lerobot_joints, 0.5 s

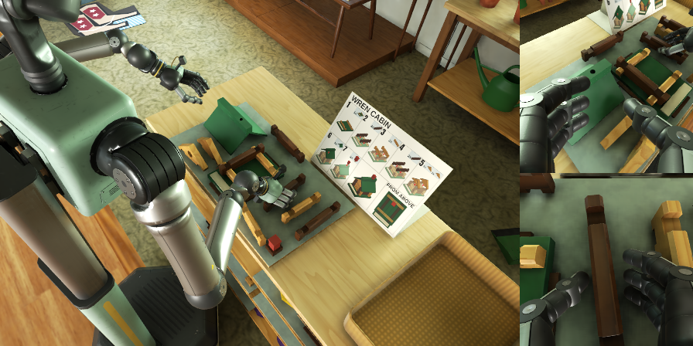R joints -9 25 -28 106 27 -55 111, 519 -258 45, 64 -17 -75, -19 -98 6, 36, tips 0 -28 145, 23 26 147, 0 26 147, -23 26 147. L joints 21 55 -31 114 -48 -6 145, 539 144 240, 42 -69 -59, -85 -52 0, 36, tips 0 28 145, 23 -26 147, 0 -26 147, -23 -26 147. Torso joints 891. Base. Camera -156 -684 1181, 48 38 -79, 64 -77 2
{"right_j1.pos": -8.7, "right_j2.pos": 24.7, "right_j3.pos": -28.5, "right_j4.pos": 106.0, "right_j5.pos": 27.3, "right_j6.pos": -55.3, "right_j7.pos": 110.8, "right_grip.pos": 29, "right_thumb_x.pos": 0.0, "right_thumb_y.pos": -27.8, "right_thumb_z.pos": 145.0, "right_index_x.pos": 23.0, "right_index_y.pos": 26.0, "right_index_z.pos": 146.8, "right_middle_x.pos": 0.0, "right_middle_y.pos": 26.3, "right_middle_z.pos": 146.8, "right_ring_x.pos": -23.0, "right_ring_y.pos": 26.4, "right_ring_z.pos": 146.9, "left_j1.pos": 20.9, "left_j2.pos": 55.3, "left_j3.pos": -30.9, "left_j4.pos": 113.7, "left_j5.pos": -47.7, "left_j6.pos": -6.0, "left_j7.pos": 145.2, "left_grip.pos": 29, "left_thumb_x.pos": 0.0, "left_thumb_y.pos": 27.5, "left_thumb_z.pos": 144.8, "left_index_x.pos": 23.0, "left_index_y.pos": -25.8, "left_index_z.pos": 146.6, "left_middle_x.pos": 0.0, "left_middle_y.pos": -26.1, "left_middle_z.pos": 146.8, "left_ring_x.pos": -23.0, "left_ring_y.pos": -26.2, "left_ring_z.pos": 146.7, "t1.pos": 891.0, "forward.pos": 0.0, "left.pos": 0.0, "turn_left.pos": 0.0}

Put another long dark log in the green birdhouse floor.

{"right_j1.pos": -8.2, "right_j2.pos": 24.2, "right_j3.pos": -27.6, "right_j4.pos": 105.5, "right_j5.pos": 25.3, "right_j6.pos": -56.0, "right_j7.pos": 111.1, "right_grip.pos": 27, "right_thumb_x.pos": 0.0, "right_thumb_y.pos": -25.9, "right_thumb_z.pos": 145.0, "right_index_x.pos": 23.0, "right_index_y.pos": 24.2, "right_index_z.pos": 146.8, "right_middle_x.pos": 0.0, "right_middle_y.pos": 24.2, "right_middle_z.pos": 146.8, "right_ring_x.pos": -23.0, "right_ring_y.pos": 24.4, "right_ring_z.pos": 146.9, "left_j1.pos": 20.9, "left_j2.pos": 55.3, "left_j3.pos": -30.9, "left_j4.pos": 113.7, "left_j5.pos": -47.7, "left_j6.pos": -5.9, "left_j7.pos": 145.2, "left_grip.pos": 28, "left_thumb_x.pos": 0.0, "left_thumb_y.pos": 27.5, "left_thumb_z.pos": 144.7, "left_index_x.pos": 23.0, "left_index_y.pos": -25.6, "left_index_z.pos": 146.5, "left_middle_x.pos": 0.0, "left_middle_y.pos": -26.1, "left_middle_z.pos": 146.7, "left_ring_x.pos": -23.0, "left_ring_y.pos": -25.4, "left_ring_z.pos": 146.7, "t1.pos": 891.1, "forward.pos": 0.1, "left.pos": -0.2, "turn_left.pos": 0.0}
